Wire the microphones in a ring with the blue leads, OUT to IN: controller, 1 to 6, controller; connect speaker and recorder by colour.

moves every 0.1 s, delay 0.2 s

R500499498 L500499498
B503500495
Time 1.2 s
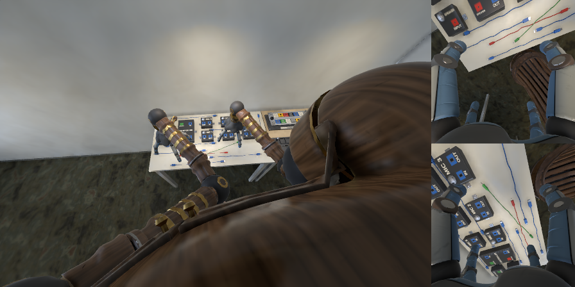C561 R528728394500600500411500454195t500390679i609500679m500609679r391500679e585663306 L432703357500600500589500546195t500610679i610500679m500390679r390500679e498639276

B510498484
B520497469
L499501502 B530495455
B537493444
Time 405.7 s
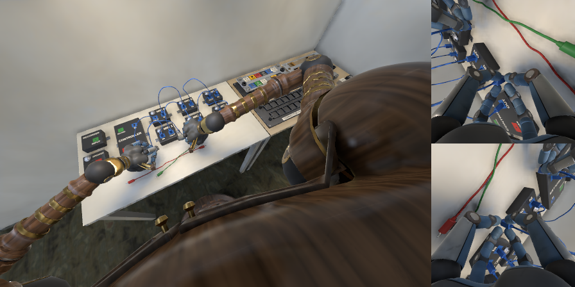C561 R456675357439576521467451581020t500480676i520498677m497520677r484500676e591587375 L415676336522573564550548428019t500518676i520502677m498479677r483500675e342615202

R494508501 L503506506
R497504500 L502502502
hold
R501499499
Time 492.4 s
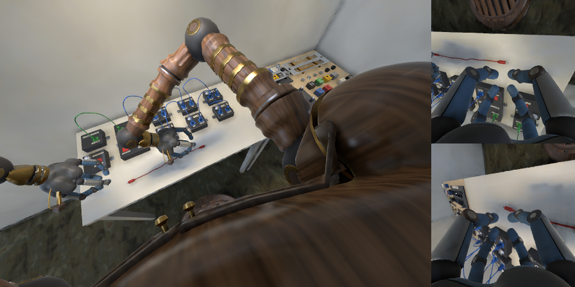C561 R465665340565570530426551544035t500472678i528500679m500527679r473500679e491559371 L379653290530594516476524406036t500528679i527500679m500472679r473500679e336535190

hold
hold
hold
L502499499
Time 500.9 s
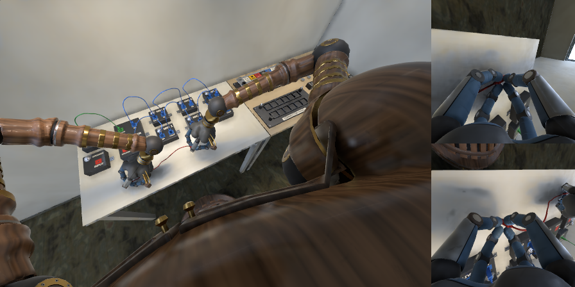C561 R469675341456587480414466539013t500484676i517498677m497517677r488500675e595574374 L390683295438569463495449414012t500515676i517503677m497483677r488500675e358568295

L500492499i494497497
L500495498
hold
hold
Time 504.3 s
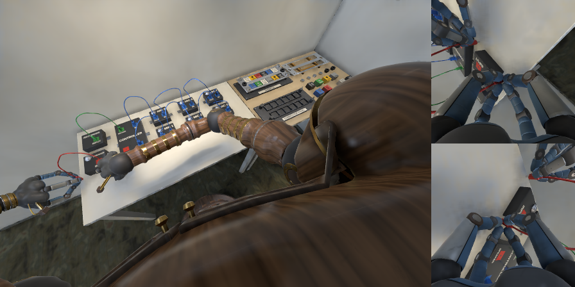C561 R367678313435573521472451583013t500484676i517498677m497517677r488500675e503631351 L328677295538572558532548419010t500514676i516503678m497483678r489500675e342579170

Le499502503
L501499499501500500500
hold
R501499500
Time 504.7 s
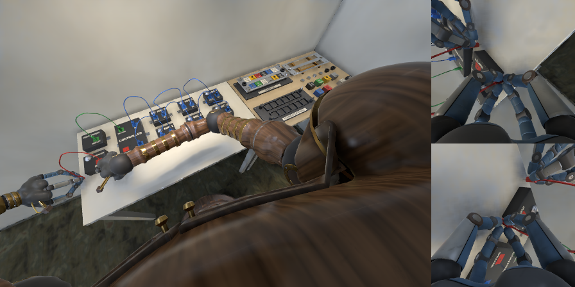C561 R365680314434572521473451583013t500484676i517498677m497517677r488500675e502631351 L328679296537572558532548419010t500514676i516503678m497483678r489500675e341580171

L502499500
hold
R502498500 L503498501
R503498501 L504498501
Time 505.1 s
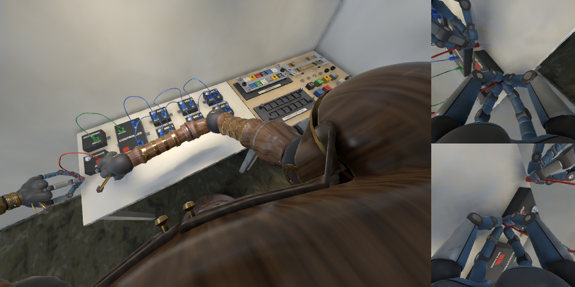C561 R365680314434572521473451583013t500484676i517498677m497517677r488500675e502631351 L328679296537572559532549419010t500514676i516503678m497483678r489500675e342581170

hold
hold
hold
hold
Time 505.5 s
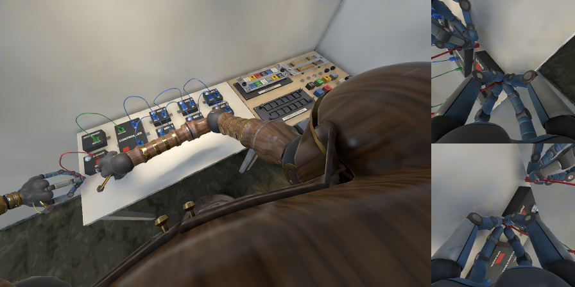C561 R365679314434572521473451583013t500484676i517498677m497517677r488500675e503631351 L329679297537572559532549419010t500514676i516503678m497483678r489500675e342581170

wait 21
L502499500
R498502500501498500500i497502499m503497499r499500501 L502502502501500500500i496497498m503504498r501500500
R495504501502496500500t500499501i498502499m503498499 L503505505502500499500t500501500r500500501
R494503502502497500500r498500501 L504505506502500499500i497497498m504503498r499500500
R495501502501498499500t500499501i498502499m502498499 L504502505t500501501r499500501e498504506
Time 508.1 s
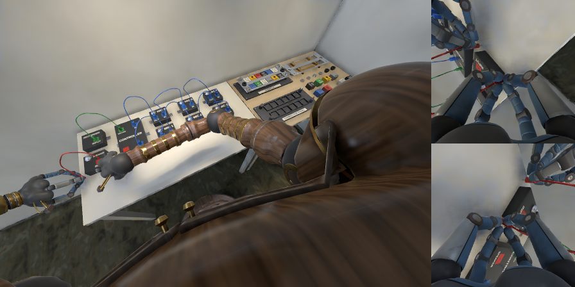C561 R364680314433572520472451582013t500484676i518498677m497517677r487500675e502631351 L329680297538571559532550419011t500514676i516503678m496483678r489500676e342582171

R496499501499499494500t500499500 L504500504499500502500i497497499m503503499
R497498502497500489500t500499500i499503500m503500500r499500501 L504499504496500503500m503502499
R497498502495500486500 L504498504491500505500i498497499
R496497501495500486500i500504501 L504498505488500508500
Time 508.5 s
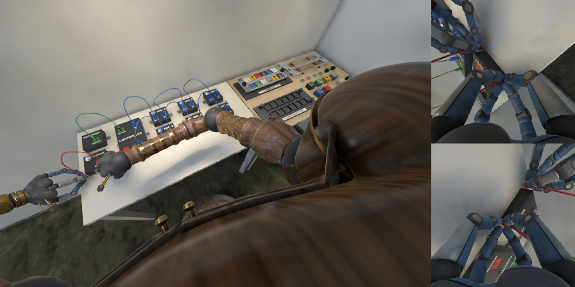C561 R362681315436574519467451581013t500483677i517496676m496516677r486500676e499628352 L330681299538571560532550420012t500515677i516503677m496484677r488500677e341583172

R497497501497500490500 L505498505487500509500r499500500
R499498501498500495500e487489499 L505497504488501508500e486455537
R501498501 L504497503493501505500i499496500e492473526
Ri499504499 L503498502497500502500
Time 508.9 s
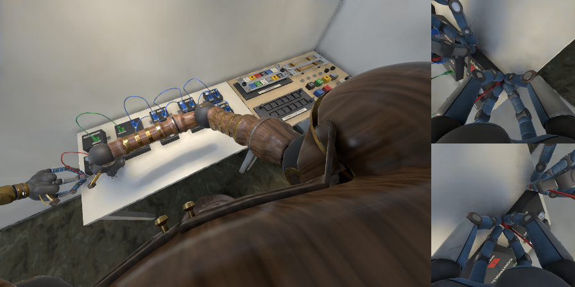C561 R361681315450586514459463583015t500482677i518496678m497517677r485500677e490621351 L331681300530583548528540413012t500515678i516504677m495484677r487500677e336566182

hold
hold
hold
hold
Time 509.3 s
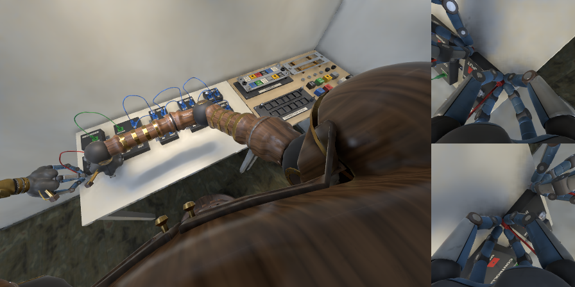C561 R361679315452587513458464584016t500482677i519497678m498517677r485500677e489619352 L331679300526587542526535410012t500515678i516504678m496483678r486500677e334557188

hold
Rr499500500
hold
hold
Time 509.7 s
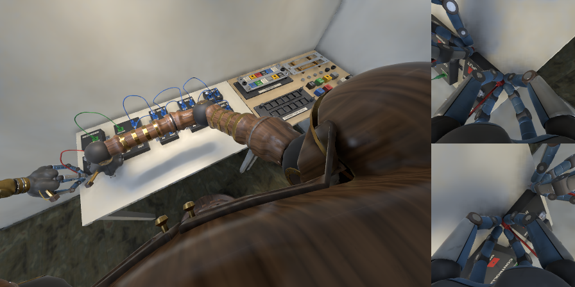C561 R361679315452587513458464584016t500482677i519497678m497517677r485500677e489619352 L331679300526587542526535410012t500515678i516504678m496483678r486500677e334557188

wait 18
L503499501
L503499502
hold
hold
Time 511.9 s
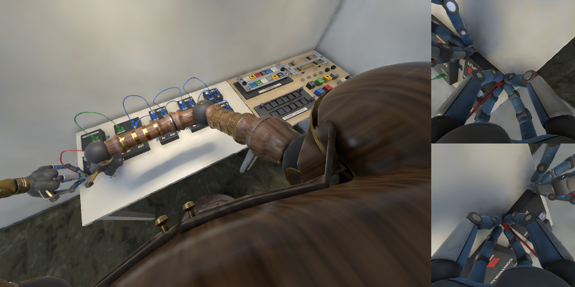C561 R361679315452587513458464584016t500482677i519497678m497517677r484500677e489619352 L331679301526587542526535410012t500515678i516503678m496483678r486500677e334557189

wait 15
R502498500 L502498500
R505493500500498499500t500502499i495503498m503496498r503500498 L502492499500502500500t500498499i495497498m504504498r504500498
R509486500501495499500m502495498r504500498 L501485498500504500500m504505498
R515476503501489499500 L504475499500508501500i494497497
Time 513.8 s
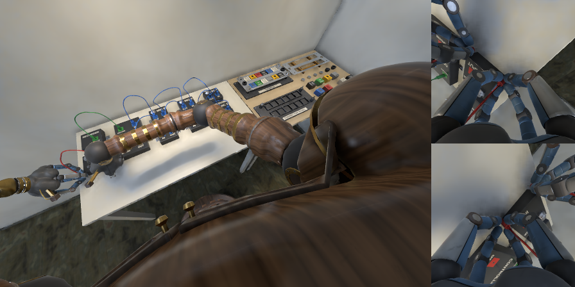C561 R362679315452587513458464584016t500482677i519497678m498518677r484500677e490619352 L331679301526587542526535410012t500515678i517503678m496483677r486500677e334556189

R519468509501482499500i495503498e517480524 L508468503499513501500i495497498e499490506
R522467521501476499500e524474530 L514467513499518500500t500500499i496497498m503503499r501500500e496492518
R523472531501473499500e530475531 L519471524500520499500i495497498m503504498r502500499e493499528
R521480539500474500500e533481526 L522480532500519499500t500499500i494497497m503505498r503500499e492506535
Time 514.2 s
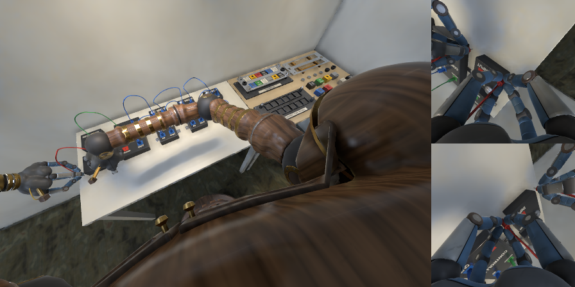C561 R367670317451587507445463575014t500484676i518497678m497517677r488500675e495614359 L333669301531587538515535407011t500514677i517503678m497484678r487500677e334552188

R519489542500478501500e531487520 L522489534500516499500t500499500m503505497r503500498e492510539
R514496536500484501500 L517498529500512499500e494512534
R509501526500489501500 L511502521501508499500t500501500i496497498m503503498r501500499e496513526
R503503515 L505504512
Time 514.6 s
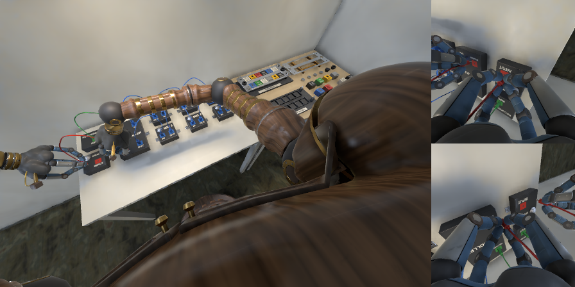C561 R375661329451587492423462552013t500484676i518497678m497517677r488500675e509606370 L340661311540587529491535407010t500514677i517503678m497484678r487500677e331552201

R500504506 L500503506m503503499
R500503502501500500500 L500502501
Lt500499500i495497497m503504498r502500499
Li494497497m503505498r503500499
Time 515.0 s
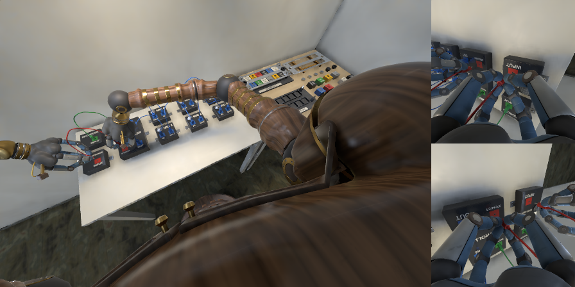C561 R377662339452587485417461541013t500484676i518497678m497517677r488500675e513605372 L344662319544586525482535408011t500515677i517503678m497483677r487500677e330555208

Lt500498499m503505497r503500498
Lt500499500m503504498r502500499
Lt500501500i496497498m503503499r501500500
R501499498
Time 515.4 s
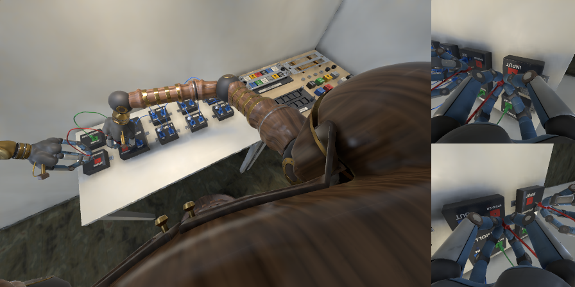C561 R377662340452587486417461540013t500484676i518497678m497517677r488500675e513605372 L344662320544586525483536408011t500514677i517503678m497484678r488500677e330555209

L500498499
Lt500499500m503504498r501500499
Li495497498r502500499
Li494497497m503505497r503500498
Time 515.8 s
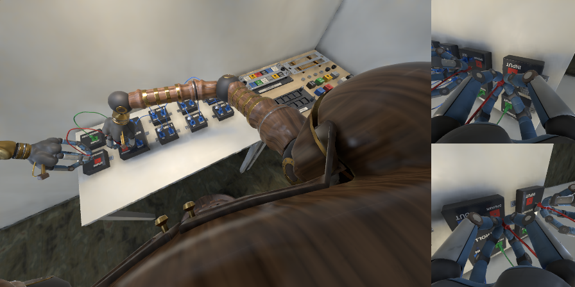C561 R377662339452587486417461540013t500484676i518497678m497517677r488500675e513605372 L344662320544586525483536408012t500515677i517503678m497483678r487500677e330555208

Lt500499499i493497497m503505497
Lt500501500i496497498m503503499r501500500
Lm503503499
hold
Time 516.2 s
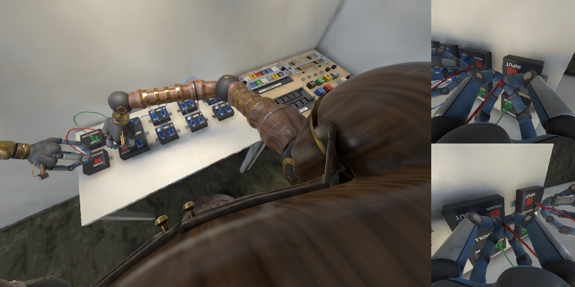C561 R377662339452587486417461540013t500484676i518497678m497517677r488500675e513605372 L344662320544586525483536408010t500514677i517503678m497484678r488500677e330555208

Lt500499500i495497498m503504498r502500499
Li494498497m503505497r502500498
Lt500498499i493498496m503506497r503500498
hold
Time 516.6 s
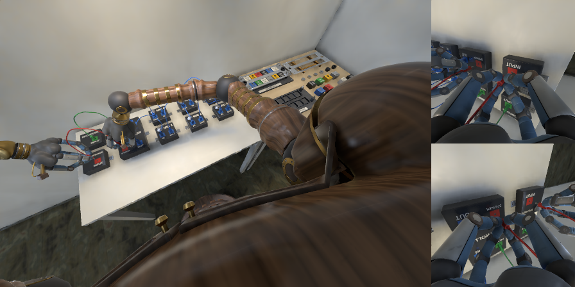C561 R377662339452587486417461540013t500484676i518497678m497517677r488500675e513605372 L344662320544586525483536408012t500515677i517502679m497483678r488500677e330555208

Li495497497m503504498r502500499
Lt500501500i496497498m503503498r500500499
hold
hold
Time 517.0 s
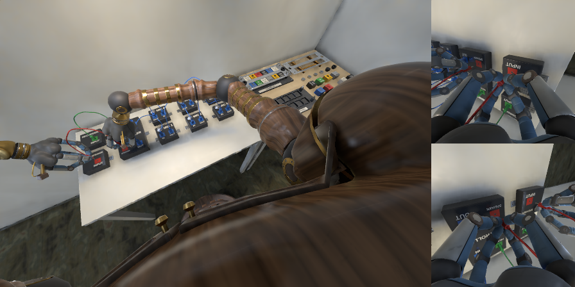C561 R377662339452587486417461540013t500484676i518497678m497517677r488500675e513605372 L344662320544586525483536408010t500514677i517503678m497484678r488500677e330555208

Lm503503499r501500500
Lt500499500i495497497m503504498r502500499
Li494497497m503505498r503500499
Lt500498500
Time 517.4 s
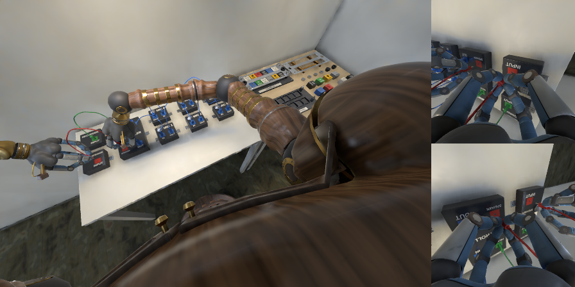C561 R377662339452587486417461540013t500484676i518497678m497517677r488500675e513605372 L344662320544586525483536408011t500515677i517503678m497483677r487500676e330555208

Lt500499500i495497498m503504498r502500499
Lt500501500i496497498m503503499r501500500
Lt500501500
hold
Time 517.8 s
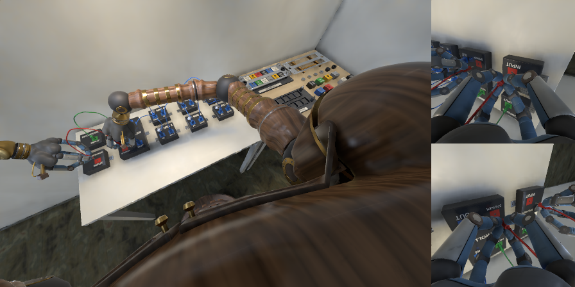C561 R377662339452587486417461540013t500484676i518497678m497517677r488500675e513605372 L344662320544586525483536408010t500514677i517503678m497484678r488500676e330555208

hold
Lt500499500i494497498m503504498r502500499
Lt500498499i494497497m503505497r503500498
Li493497497
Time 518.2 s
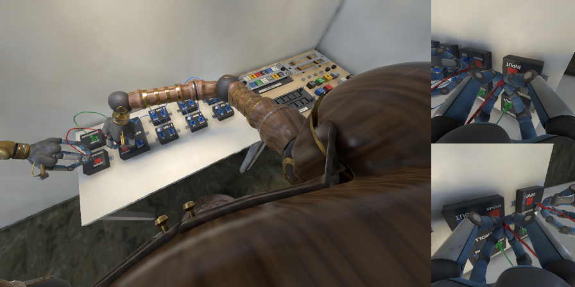C561 R377662339452587486417461540013t500484676i518497678m497517677r488500675e513605372 L344662320544586525483536408012t500515677i517503678m497483678r488500677e330555208

Lm503505497
Lt500501501i496497498m503503499r500499500
hold
Lt500501500
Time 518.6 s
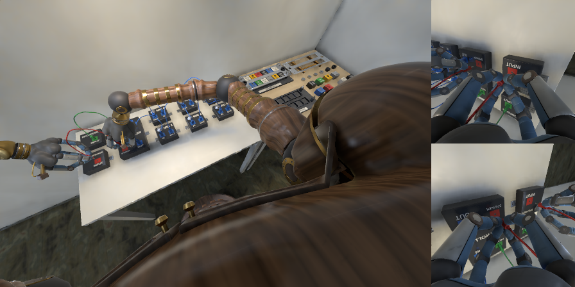C561 R377662339452587486417461540013t500484676i518497678m497517677r488500675e513605372 L344662320544586525483536408010t500513677i517503678m497484677r488500676e330555208

Lt500499499i495498497m503504498r502500499
L501500499i494498497m503505497
R502502500500498500500 L501503500500501500500m503506497r503500498
R502506500499496500500 L501506500500503500500i494497497
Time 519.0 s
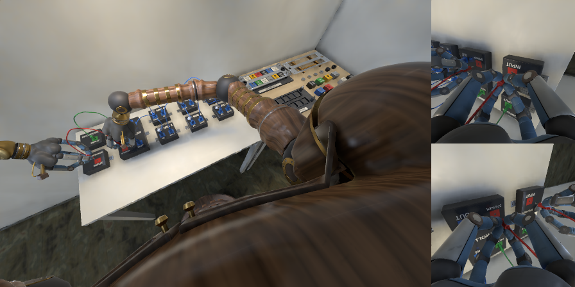C561 R377662339452587486417461540013t500484676i518497678m497517677r488500675e513605372 L344662320544586525483536408012t500514677i517502678m497483678r487500677e330555208

R501510500499494500500 L501509500501504501500i495497497m503504498r502500499
R501511501500493500500 L500511500501505501500t500501500i496497498m503503499r501500500
R501508500500495500500e498500498 L500509500
R501505500500497500500 L501506500500502500500
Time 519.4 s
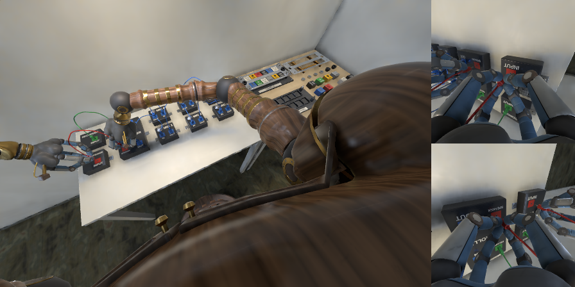C561 R377664339453587483416461537013t500484676i518497678m497517677r488500675e513606371 L343664320544586524480536409011t500514677i517503678m497484678r488500676e329558209

R502503499501499498500 L502503500500501502500t500499500i495497498m503504498
R502503499502500496500 L502502500499500504500i494497498m503505498r502500499
R500501499503500494500 L502500500497500507500t500498500i493497497m503506497r503500498
R500500499503500494500 L503500500496500508500e500481518
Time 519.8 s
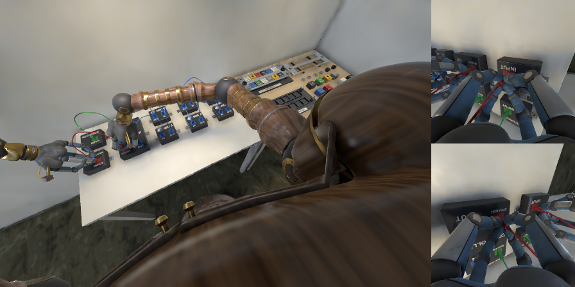C561 R377669339455587480413462531013t500484676i518497678m497517677r488500675e512606371 L343669320544587523475536410012t500515677i517503678m497483678r488500677e329562211

R500499499502500496500 L503501501497500505500t500499499
hold
hold
hold
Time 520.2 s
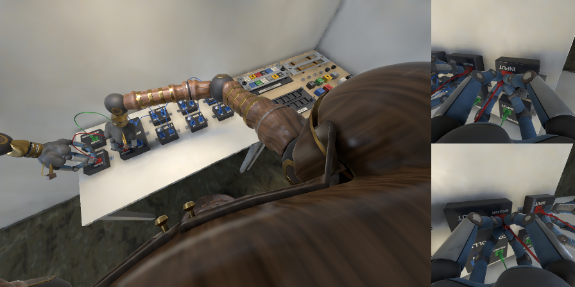C561 R377669339462591483410468530013t500484676i518497678m497517677r488500675e507603370 L343669320537591519472530409010t500513677i517502678m497484678r488500676e329555216

hold
R502500500
hold
hold
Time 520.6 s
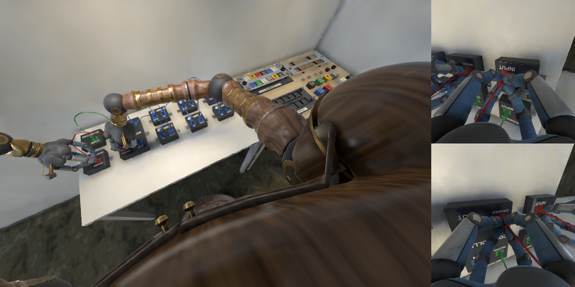C561 R377669339462591484410468530013t500484676i518497678m497517677r488500675e506602370 L343669320537591519472530409010t500513676i517502678m497484678r488500676e329554216

hold
hold
hold
hold
hold
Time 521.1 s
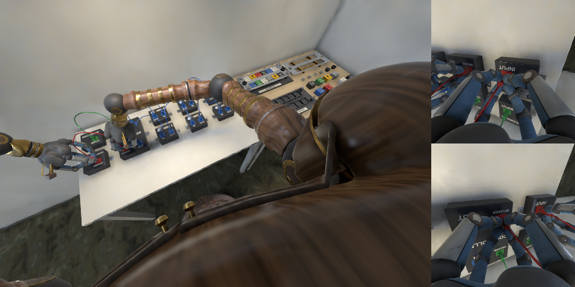C561 R377669339462591484410468530013t500484676i518497678m497517677r488500675e507603370 L343669320537591519472530409010t500513676i517502678m497484678r488500676e329554216

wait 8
L501496499
L501493499
L501492500i495498497m503504498r501500499
L502494500t500501501i496498498m503503499r500499500
hold
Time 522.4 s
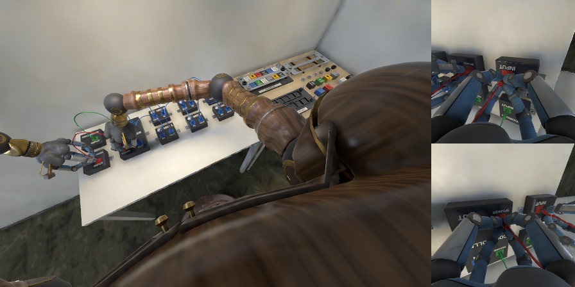C561 R377669339462591484410468530013t500484676i518497678m497517677r488500675e507603370 L343667320536591518472530409010t500513676i517502678m497484678r488500676e329554215

hold
Lm503504498r501500500
Lt500499499i495497497r502500499
Li494497497m503505497r503500499
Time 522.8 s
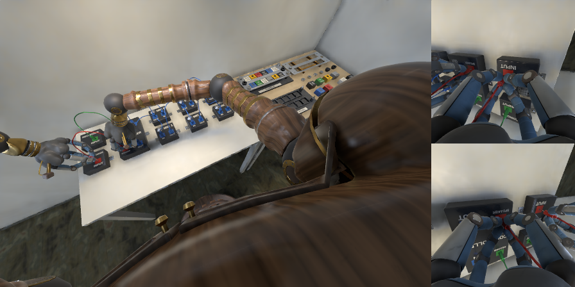C561 R377669339462591484410468530013t500484676i518497678m497517677r488500675e507603370 L343667320536591518472530409012t500514677i517503678m497483678r487500676e329553215

Lt500498499
Lt500499500m503505497
hold
Lt500501501i496497498m503503499r500500499
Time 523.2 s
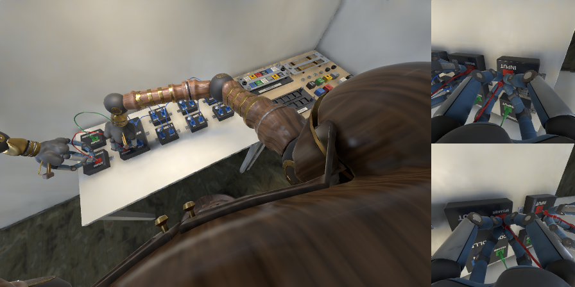C561 R377669339462591484410468530013t500484676i518497678m497517677r488500675e507603370 L344667320536591518472530409010t500514676i517503678m497484678r488500677e329553215

hold
hold
Lm503504498r501500500
Lt500499499i495497497r502500499
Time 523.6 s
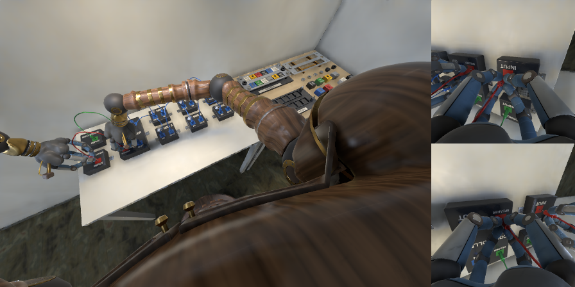C561 R377669339462591484410468530013t500484676i518497678m497517677r488500675e507603370 L344667320537591518472530409011t500514677i517503678m497483678r487500676e329553215

Li494497497m503505497r503500499
hold
Li495497498m503504498r502500500
Lt500501500i496497498m503503499r501500500
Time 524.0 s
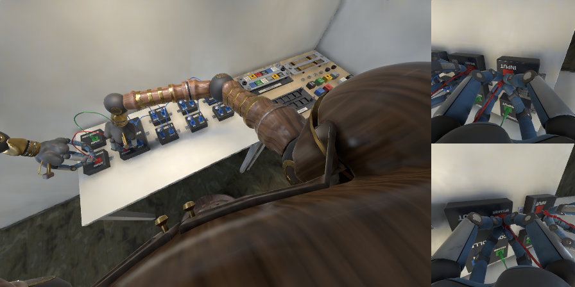C561 R377669339462591484410468530013t500484676i518497678m497517677r488500675e507603370 L344667320537591518472530409010t500514677i517503678m497484678r488500676e329553215

hold
hold
Lt500499500i494498497m503505498r501500499
Lm503505497r502500499
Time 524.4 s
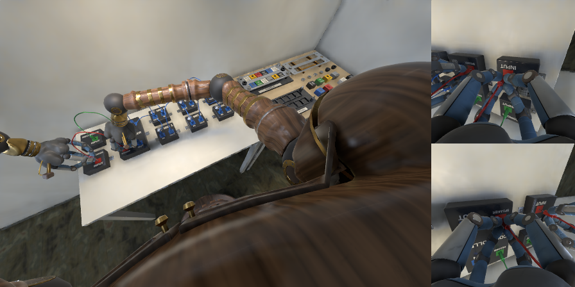C561 R377669339462591484410468530013t500484676i518497678m497517677r488500675e507603370 L344667320537591518472530409012t500515677i517502678m497483678r488500677e329553215

Lt500498500i493498497m503506497
Lt500499499m503505497r502500498
L501499499501499501500i495497497m503504498r501500499
L500501498502499502500t500501500i496497498m503503499
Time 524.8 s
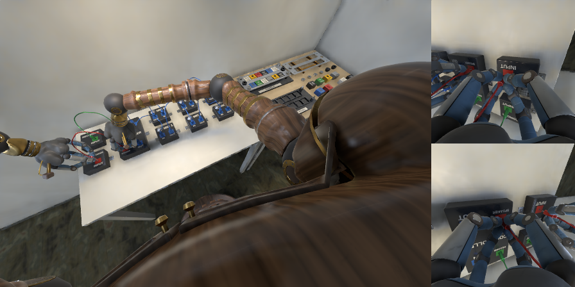C561 R377669339462591484410468530013t500484676i518497678m497517677r488500675e507603370 L344667320537591518472530409010t500514677i517503678m497484678r488500677e329553215

L500502498503499502500
L500503499
L501503500m503503498r501500500
L502503501t500499500i494497497m503504497
